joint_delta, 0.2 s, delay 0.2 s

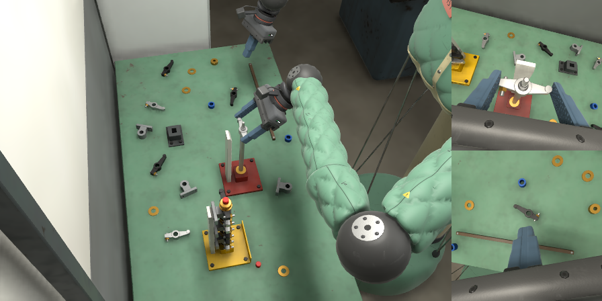R joints 91 77 -124 133 44 -48 -127, 562 -358 941, 40 15 -90, 34 -94 0, 0. L joints 81 30 -107 127 24 -88 -75, 657 -7 1012, 72 -1 -69, -2 -100 0, 73. Torso joints 819. Base. Camera 856 728 1981, -12 -56 -82, -98 20 0

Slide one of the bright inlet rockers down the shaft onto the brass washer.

L455491471462442525515490 B500500500
